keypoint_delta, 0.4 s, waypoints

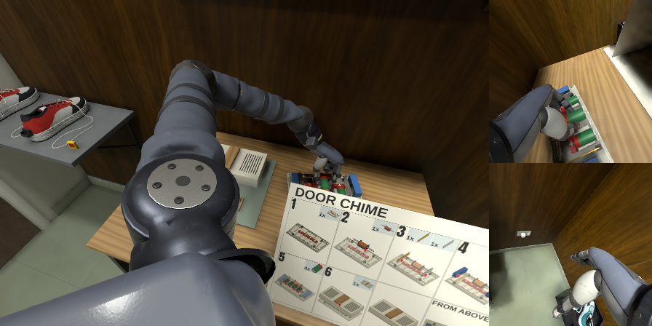R 623 210 -84, 0 100 0, 93 0 36, 96, tips 15 -12 123, 21 106 124, 4 106 125, -13 107 122, -28 104 102. L 253 561 476, -2 96 -26, -100 0 6, 11, tips 15 -27 125, 15 -61 125, 6 -45 63, -10 -42 56, -22 -42 51. Head 69 45. Camera 1412, 0 71 71, 100 0 0

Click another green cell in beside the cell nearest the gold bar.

R499499500 L499507500512501500491501501t502478493i504519493r500500500l501501501 E500500
